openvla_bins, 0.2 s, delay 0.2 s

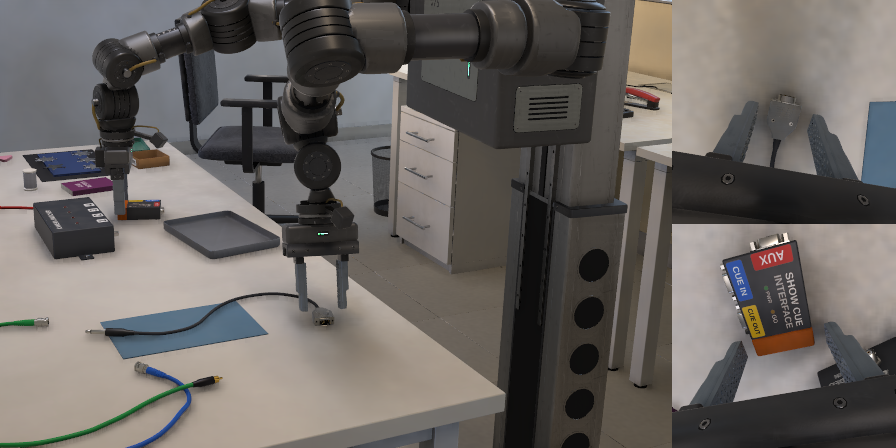R -434 -44 2036, -1 95 31, 13 31 -94, 76. L -20 120 1548, 4 100 6, -98 5 -21, 50. Base. Camera 621, 2 -95 -31

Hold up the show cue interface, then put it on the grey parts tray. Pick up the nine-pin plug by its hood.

127 129 128 128 128 128 176 128 129 128 128 128 128 115 128 128 128
